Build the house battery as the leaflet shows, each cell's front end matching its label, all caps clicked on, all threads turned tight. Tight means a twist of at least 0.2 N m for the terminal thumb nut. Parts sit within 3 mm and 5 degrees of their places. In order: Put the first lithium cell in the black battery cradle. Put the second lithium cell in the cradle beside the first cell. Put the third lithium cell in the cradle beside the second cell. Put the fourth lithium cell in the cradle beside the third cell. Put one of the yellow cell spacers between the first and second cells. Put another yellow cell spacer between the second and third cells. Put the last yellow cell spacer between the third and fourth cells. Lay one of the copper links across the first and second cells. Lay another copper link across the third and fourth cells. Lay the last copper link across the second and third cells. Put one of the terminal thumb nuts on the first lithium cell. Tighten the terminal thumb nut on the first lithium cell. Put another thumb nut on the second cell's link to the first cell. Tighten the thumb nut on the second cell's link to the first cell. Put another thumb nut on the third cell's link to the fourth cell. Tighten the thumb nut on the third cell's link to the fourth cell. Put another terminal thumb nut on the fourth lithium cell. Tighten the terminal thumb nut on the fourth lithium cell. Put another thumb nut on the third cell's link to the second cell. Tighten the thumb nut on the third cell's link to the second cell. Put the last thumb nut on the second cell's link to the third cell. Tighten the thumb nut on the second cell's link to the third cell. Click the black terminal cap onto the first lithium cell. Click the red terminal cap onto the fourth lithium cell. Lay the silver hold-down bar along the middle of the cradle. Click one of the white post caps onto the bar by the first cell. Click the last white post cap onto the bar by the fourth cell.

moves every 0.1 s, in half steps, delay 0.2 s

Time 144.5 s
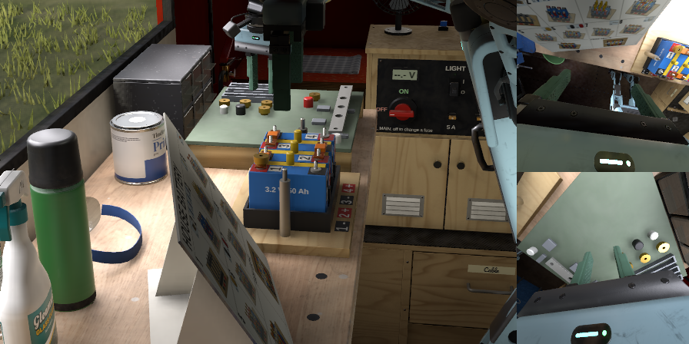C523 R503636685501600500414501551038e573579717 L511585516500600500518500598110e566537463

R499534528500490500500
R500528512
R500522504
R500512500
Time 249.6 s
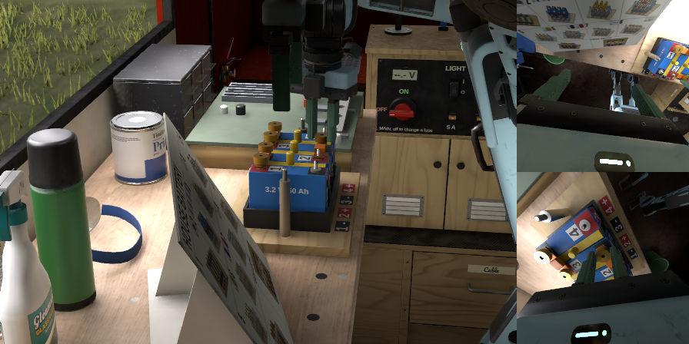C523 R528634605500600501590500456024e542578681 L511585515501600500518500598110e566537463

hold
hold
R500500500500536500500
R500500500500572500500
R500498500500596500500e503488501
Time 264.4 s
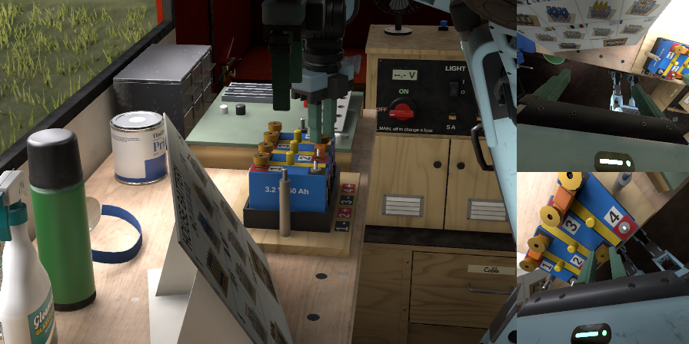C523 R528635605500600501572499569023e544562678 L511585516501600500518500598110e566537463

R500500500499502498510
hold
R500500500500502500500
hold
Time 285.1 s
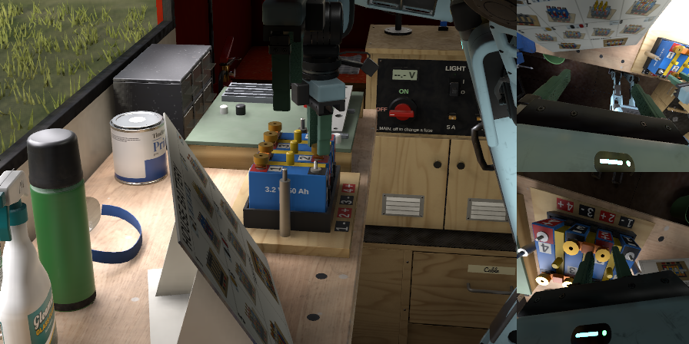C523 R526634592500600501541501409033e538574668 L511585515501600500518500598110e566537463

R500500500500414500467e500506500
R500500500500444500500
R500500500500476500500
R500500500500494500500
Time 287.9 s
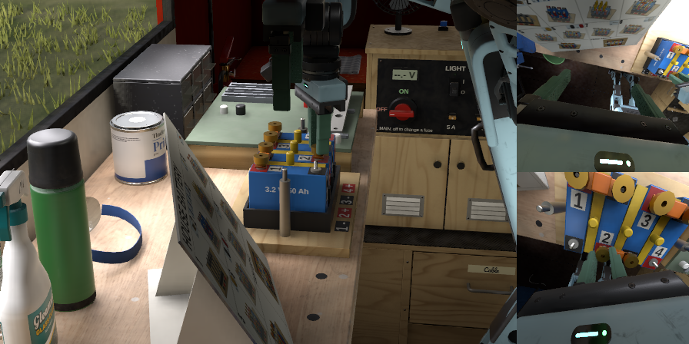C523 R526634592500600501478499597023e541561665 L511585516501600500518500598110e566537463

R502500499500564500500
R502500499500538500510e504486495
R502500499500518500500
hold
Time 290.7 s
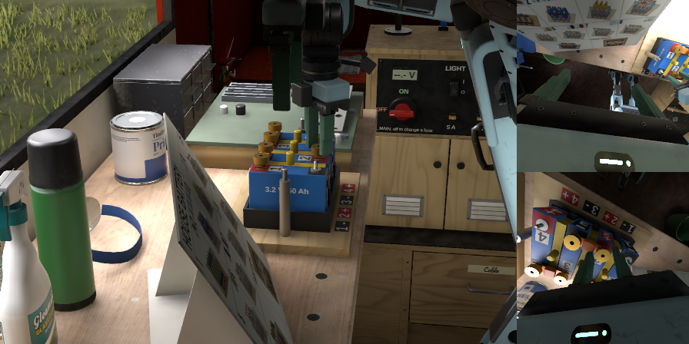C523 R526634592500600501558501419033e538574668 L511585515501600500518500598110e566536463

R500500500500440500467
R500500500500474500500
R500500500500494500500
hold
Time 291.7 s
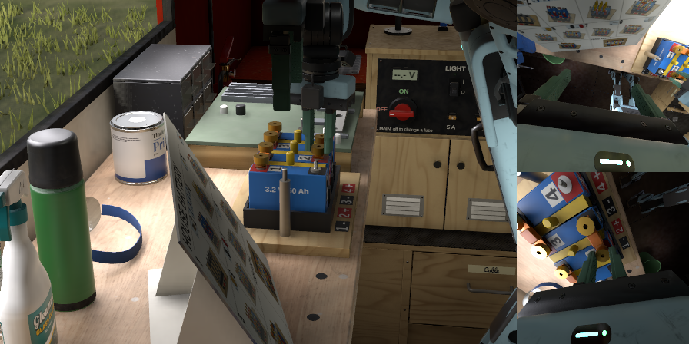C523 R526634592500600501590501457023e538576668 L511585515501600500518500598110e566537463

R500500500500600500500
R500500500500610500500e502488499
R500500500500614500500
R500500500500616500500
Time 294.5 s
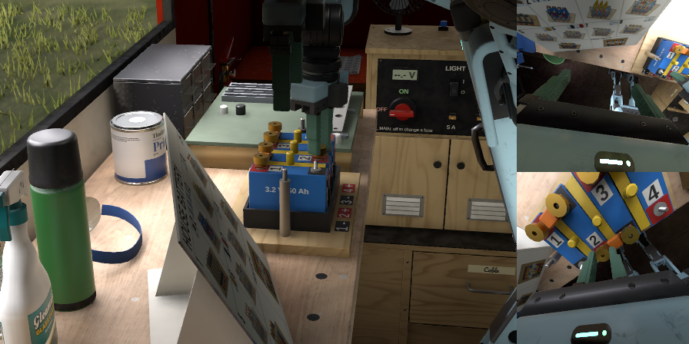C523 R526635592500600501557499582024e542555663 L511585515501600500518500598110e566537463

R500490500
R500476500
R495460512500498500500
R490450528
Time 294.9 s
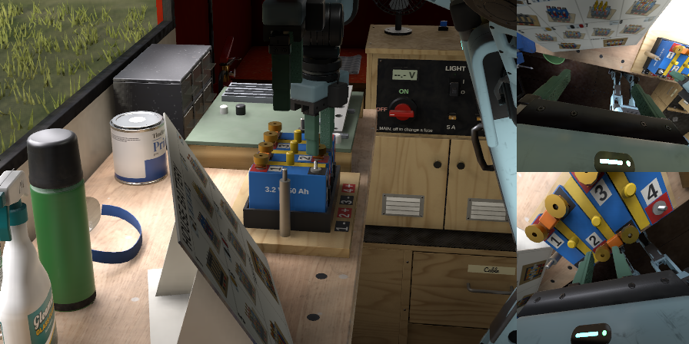C523 R526634592500600501558499581034e542555663 L511585516501600500518500598110e566537463

R482464558500496500500
R470488587500490500500
R462508610500488500500e527516586
R459514621500486500500e534520591
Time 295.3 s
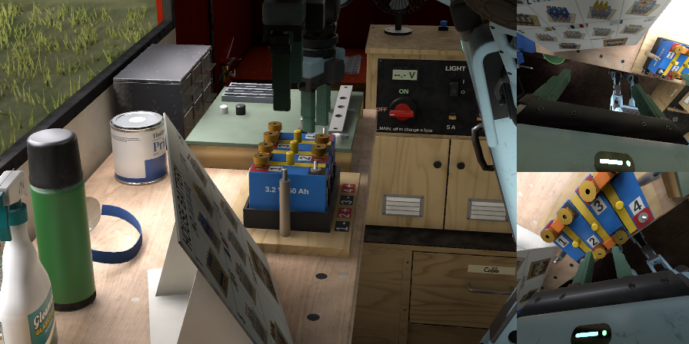C523 R524625598500600501557499582034e545552670 L511585515500600500518500598110e566537463

R459514625500484500500e539522588
R459516625500484500500e541528583
R458516626501484502500e539530570
R458518626503482501509e537526559
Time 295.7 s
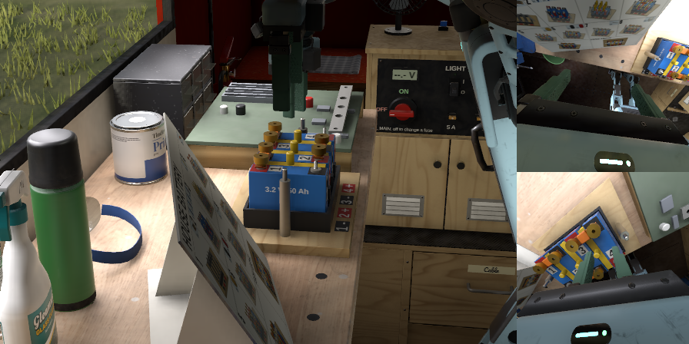C523 R515627623500600500548500588034e552556689 L511585516501600500518500598110e566537463

R458514623503482501500
R458514623500482500497
R458516623500482500500
R457514624501484502500e525520529
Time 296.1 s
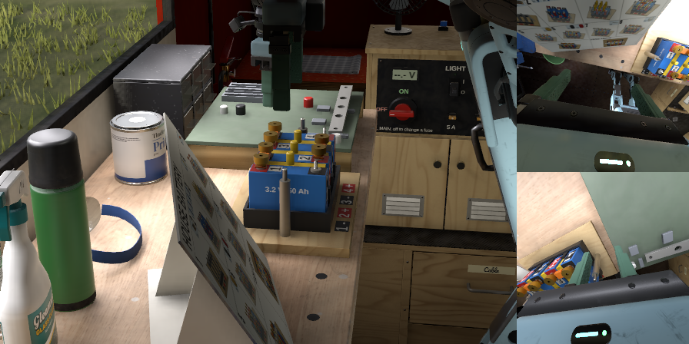C523 R506631650500600501536499593043e561562703 L511585516501600500518500598110e566537463

R458516623501484502500
R457514622501484502500
R463522612502488499500
R469526593503490501500
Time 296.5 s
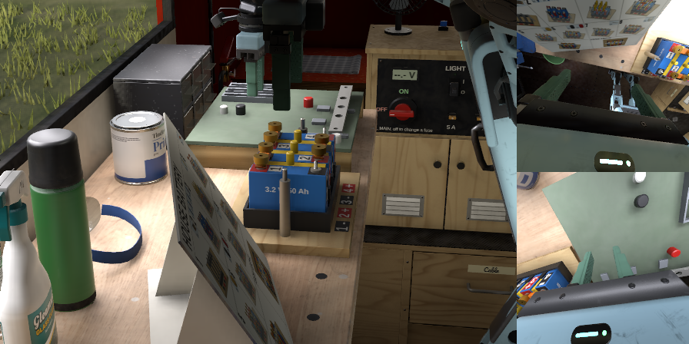C523 R498634677500600500524500597036e567568710 L511585516500600500518500598110e566537463

R478532560501494502500e495514498
R489536529e492514498
R494530510e495512498
R497522504
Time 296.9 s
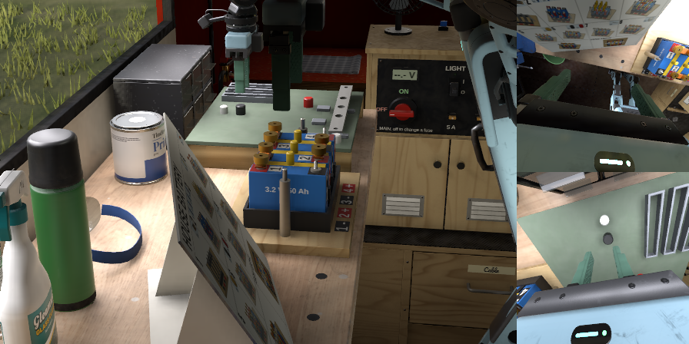C523 R491640697500600500517500599036e566573711 L511585516501600500518500598110e566537463

R498510501
hold
hold
hold
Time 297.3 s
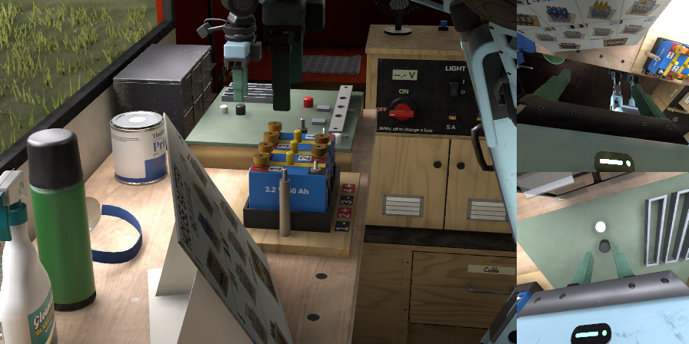C523 R491645699500600500517500599036e566575711 L511585516501600500518500598110e566537463

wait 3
R499506503
R499516507502500499500
R498528505
R499532503
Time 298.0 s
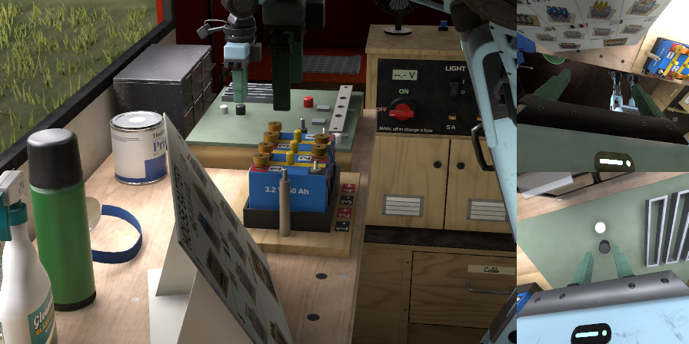C523 R491646699500600501517499599036e565575711 L511585515501600500518500598110e566537463

R500528500
R500518500
hold
R500502500500500500464
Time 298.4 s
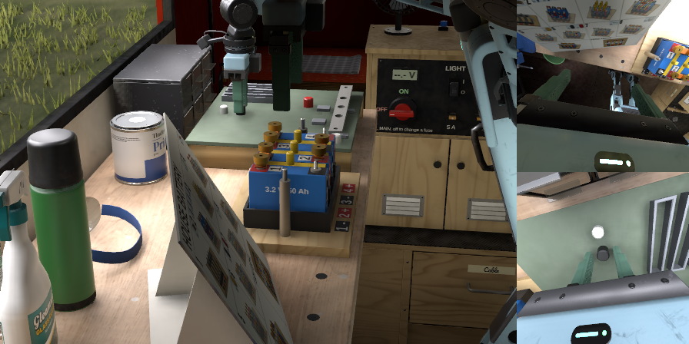C523 R490651699500600501517499599036e565578711 L511585516501600500518500598110e566537463

hold
hold
hold
R500498500
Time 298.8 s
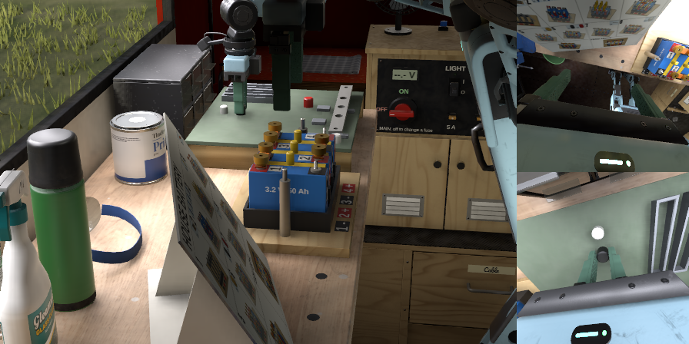C523 R490652699500600501517499599021e564579711 L511585515501600500518500598110e566537463

R500488500
R501472497
R505448488
R510432472e507464501
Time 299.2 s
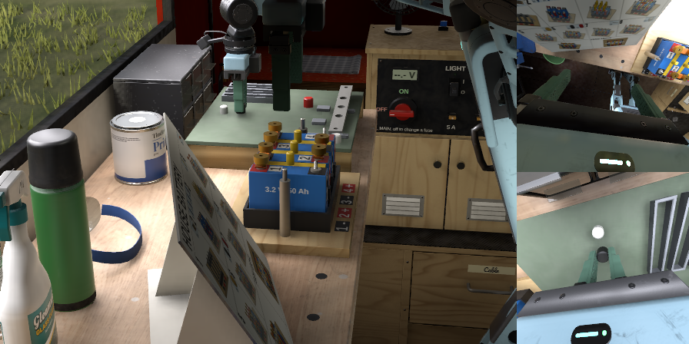C523 R490650699500600501517499599021e564578711 L511585516501600500518500598110e566537463

R517438436e504458495
R527458400
R534472379499498498500
R536478371
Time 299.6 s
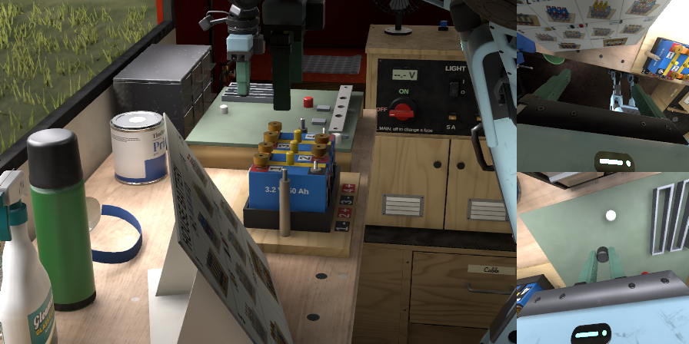C523 R493638690500600502517498599021e566572711 L511585516500600500518500598110e566537463

R537478368e477472471
R537478368e470470462
R539478367e466470455
R537478368
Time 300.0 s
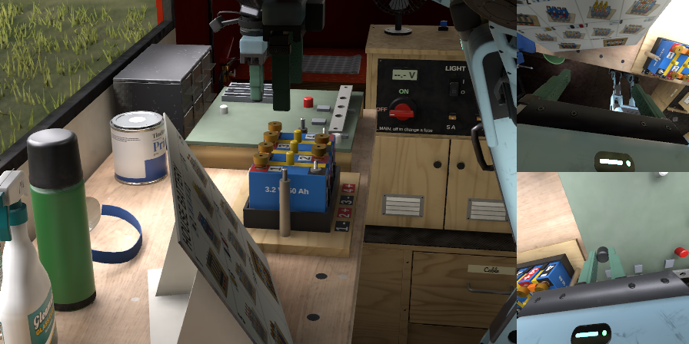C523 R501633662500600501516499599021e563566707 L511585516501600500518500598110e566537463

R535480369
R535478369e457476430
R537478368e458472420
R538478370e463472416
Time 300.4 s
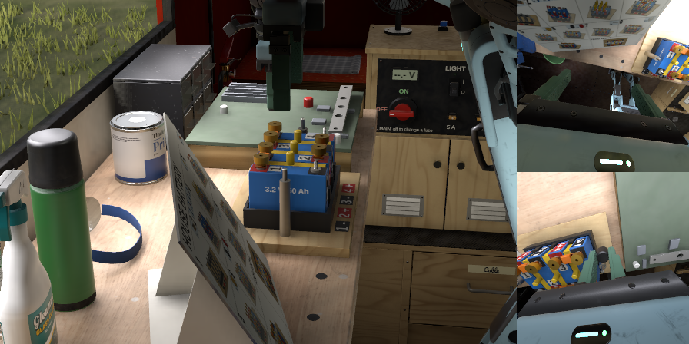C523 R508628634500600501516499599021e555561696 L511585516501600500518500598110e566537463

R537478368e466474409
R536480371e468480401
R535478373500498500500e475482400
R533484381e482484400
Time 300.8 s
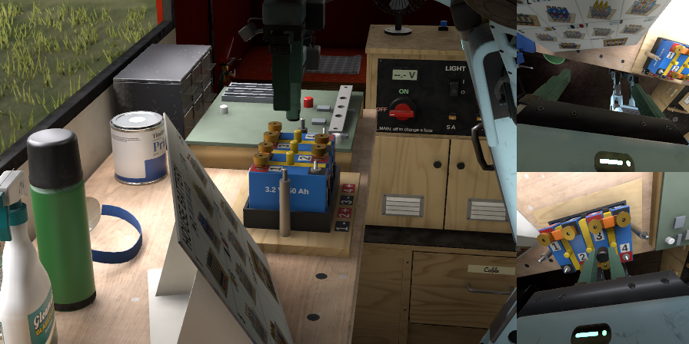C523 R516624605500600501516499599021e547555677 L511585516501600500518500598110e566536463

R527498403e487496418
R519510428
R511524462
R503526485
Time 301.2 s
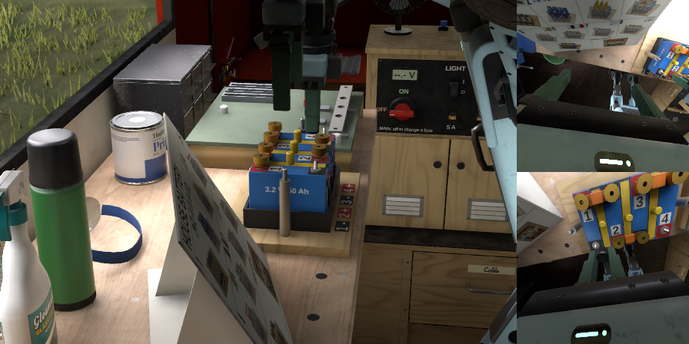C523 R523621582500600502516498599021e543552656 L511585515500600500518500598110e566537463

R500524496
R502516499
hold
R500502500
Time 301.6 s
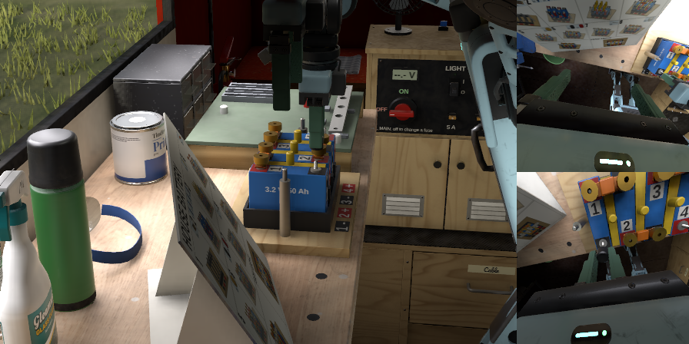C523 R524627578500600501516499599021e541555651 L511585516501600500518500598110e566537463

hold
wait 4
R498510501
R496520502
R497524504
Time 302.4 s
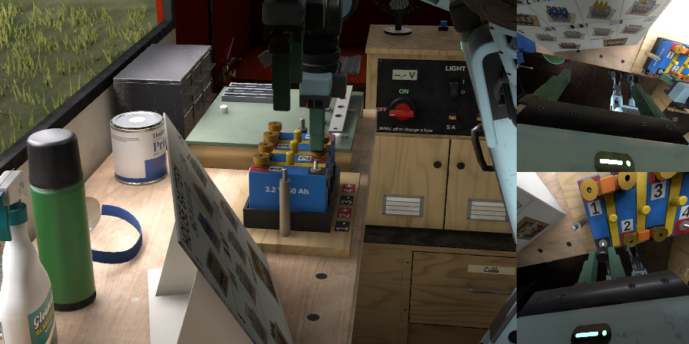C523 R524627578500600501515499599021e541555651 L511585515501600500518500598110e566537463

R499524503
R500524500
R500526500
R500524500
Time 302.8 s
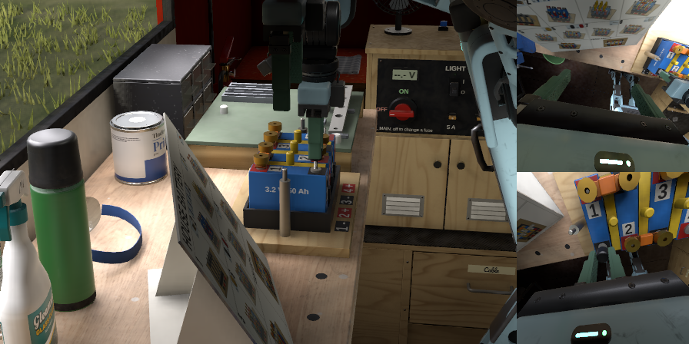C523 R523632579500600501515499599021e540557651 L511585515501600500518500598110e566537463

R500522500e499504494
R500516500
R498514501
R498510501
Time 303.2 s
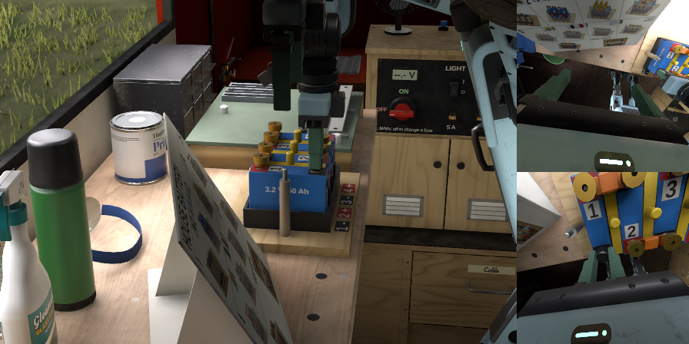C523 R523636579500600501515499599021e539559651 L511585516500600500518500598110e566537463

R498504501
R498498501
R498494501
R498492501
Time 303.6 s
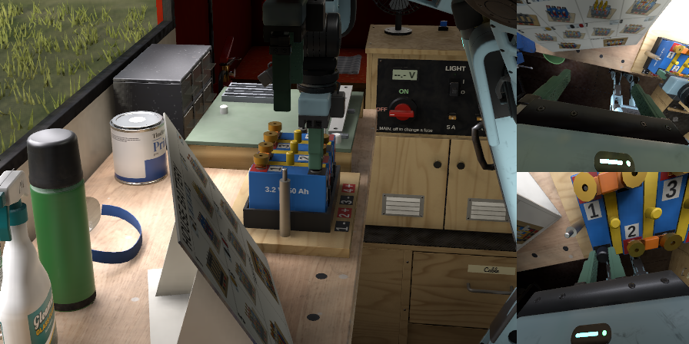C523 R523636579500600501515499599021e539559651 L511585515501600500518500598110e566536463

hold
hold
R498492501500502500511
hold
R500494500
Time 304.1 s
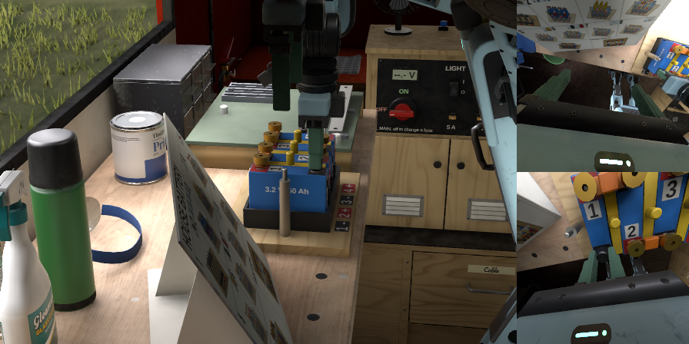C523 R523636579500600501515499599021e539559651 L511585515500600500518500598110e566536463

hold
R500494500
R500482500
R502462508
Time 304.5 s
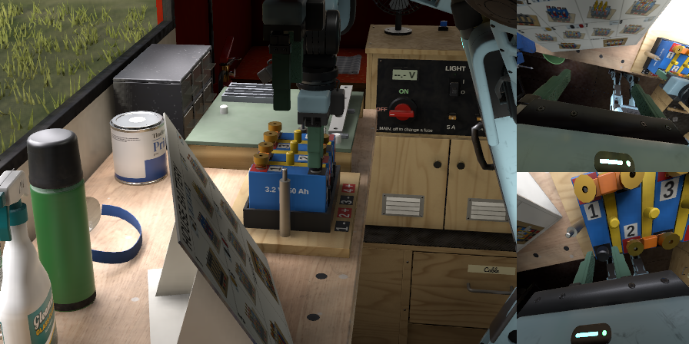C523 R523634579500600501516499599032e539558651 L511585516501600500518500598110e566536463

R503446521
R501450547
R502476583e521478580
R504498614
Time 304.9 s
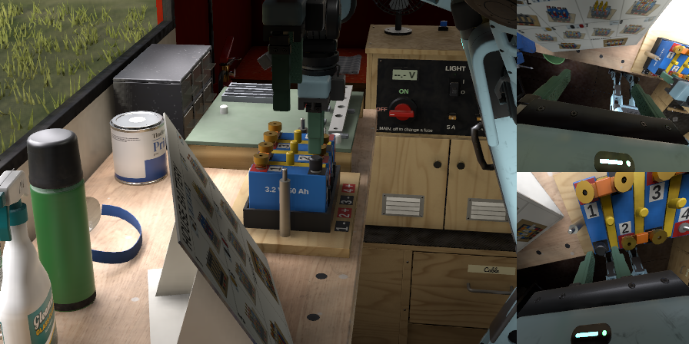C523 R523627581500600501516499599032e541555654 L511585515501600500518500598110e566536463

R505510630
R505514637e543510620
R506516639e554512619
R505516637e562514612
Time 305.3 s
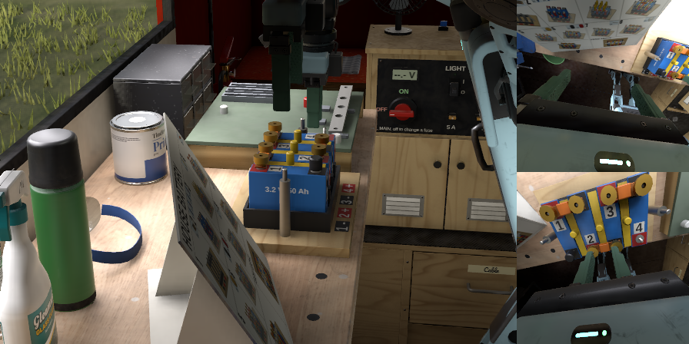C523 R524625603500600501516499599032e546553674 L511585516501600500518500598110e566537463

R505516637
R505512637501500502504
R506516639
R506516639e587530580
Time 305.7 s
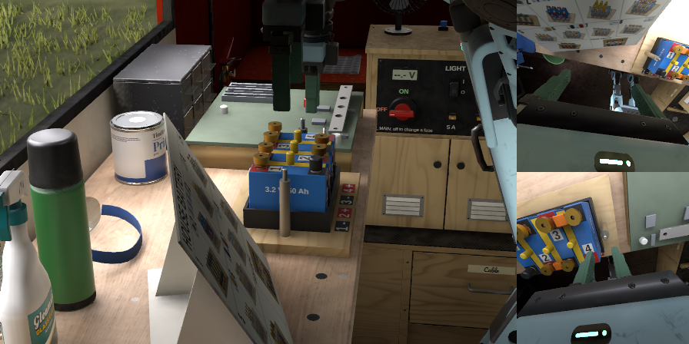C523 R525628632500600501516499599032e560557699 L511585515500600500518500598110e566537463

R504514639e590530569
R505512637e586534557
R505516637e584538549
R503516638e579534539
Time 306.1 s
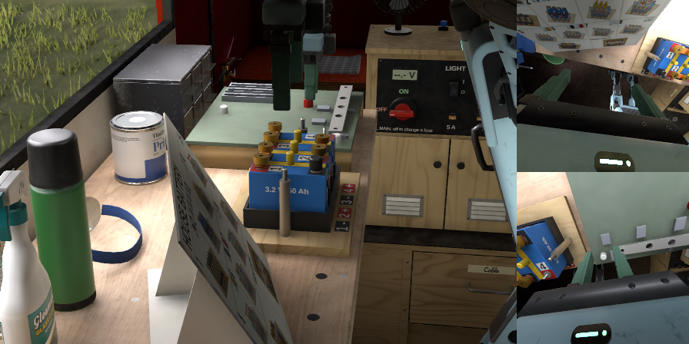C523 R527631662500600500516500599036e579564717 L511585516500600500518500598110e566537463

R503514638
R503514631
R503520617
R501526589
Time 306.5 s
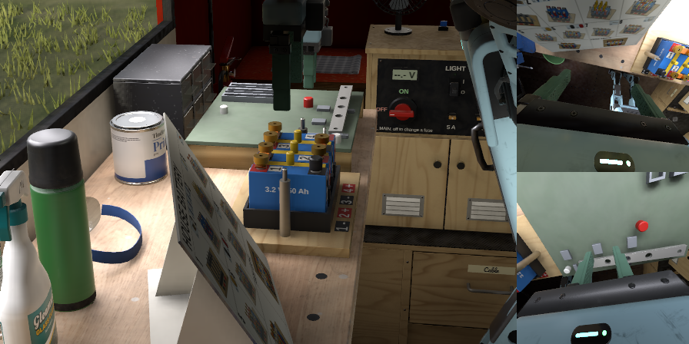C523 R528634691500600500516500599036e596572726 L511585516500600500518500598110e566537463

R501536552
R499534523
R498526508
R498514501
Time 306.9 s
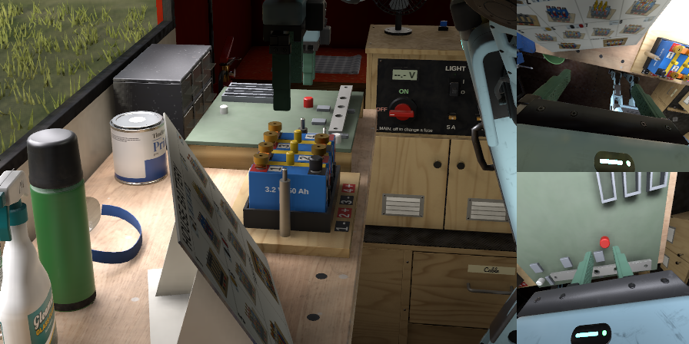C523 R529640710500600500516500599036e603577729 L511585516501600500518500598110e566537463

R499506498500502500500
hold
hold
hold
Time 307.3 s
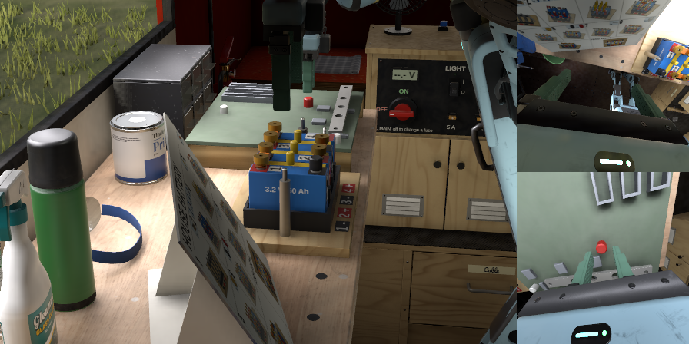C523 R529644711501600501516499599036e603578729 L511585515501600500518500598110e566537463

R500500500
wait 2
R500508500
R501518497e497494499
R501530497e497496499
R499534498e496508500
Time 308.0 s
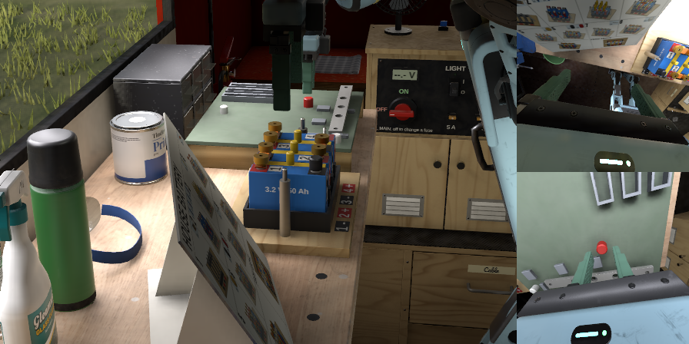C523 R529645711501600501517499599036e603578729 L511585515501600500518500598110e566537463

R500530500e496510500
R500520500
R500508500
R502506499500500500464
